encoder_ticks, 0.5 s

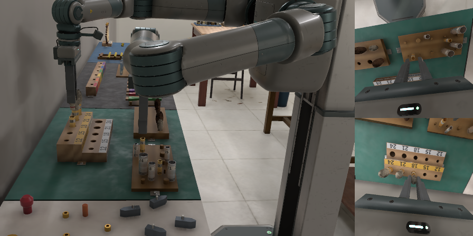R joints 91 9 -93 68 -88 88 -121, 700 3 151, -1 0 -100, -1 100 0, 17. L joints 80 30 -89 122 -100 91 -88, 481 88 92, 0 0 -100, -1 100 0, 30. Torso joints 673. Base. Camera 489 1169 522, -10 -93 -34, -100 8 5
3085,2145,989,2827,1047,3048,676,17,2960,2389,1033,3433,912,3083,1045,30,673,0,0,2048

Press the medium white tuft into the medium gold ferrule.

3082,2147,988,2829,1043,3043,676,0,2956,2388,1032,3431,909,3080,1046,30,673,0,0,2048
